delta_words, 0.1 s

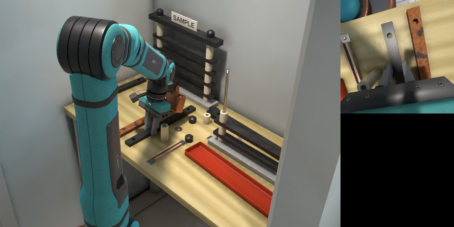R -65 931 1234, -16 98 -14, -68 0 73, 26. Camera 945, 0 57 82, 100 0 0

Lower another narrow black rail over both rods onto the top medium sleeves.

R right 1 up 5 tipaway 0 close 26
